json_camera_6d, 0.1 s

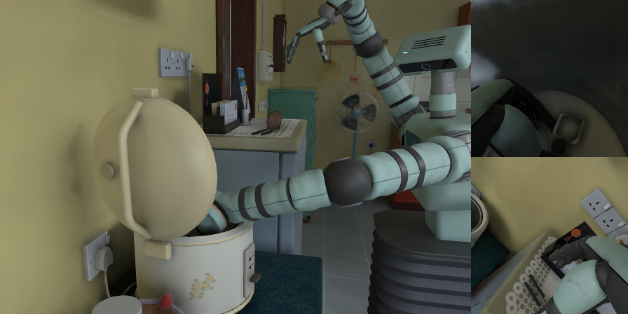R 198 -271 1047, 0 98 21, -97 -4 22, 81, tips 13 -10 103, 18 89 104, 3 90 105. L -102 269 956, 18 85 49, 97 -6 -24, 9, tips 13 -19 92, 16 -44 92, 6 -37 57. Camera 527, 0 -98 -21
{"right": {"position": [0.198, -0.271, 1.047], "rotation": [-0.224, 0.205, -0.953, -0.975, -0.045, 0.219], "gripper": 0.081, "thumb": [0.013, -0.010, 0.103], "index": [0.018, 0.089, 0.104], "middle": [0.003, 0.090, 0.105]}, "left": {"position": [-0.102, 0.269, 0.956], "rotation": [0.177, -0.520, 0.836, 0.968, -0.063, -0.244], "gripper": 0.009, "thumb": [0.013, -0.019, 0.092], "index": [0.016, -0.044, 0.092], "middle": [0.006, -0.037, 0.057]}}

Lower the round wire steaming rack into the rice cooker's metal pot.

{"right": {"position": [0.198, -0.271, 1.047], "rotation": [-0.224, 0.204, -0.953, -0.975, -0.046, 0.219], "gripper": 0.081, "thumb": [0.013, -0.010, 0.103], "index": [0.018, 0.089, 0.104], "middle": [0.003, 0.090, 0.105]}, "left": {"position": [-0.101, 0.270, 0.957], "rotation": [0.173, -0.525, 0.833, 0.967, -0.070, -0.245], "gripper": 0.012, "thumb": [0.013, -0.017, 0.091], "index": [0.016, -0.047, 0.092], "middle": [0.005, -0.037, 0.056]}}
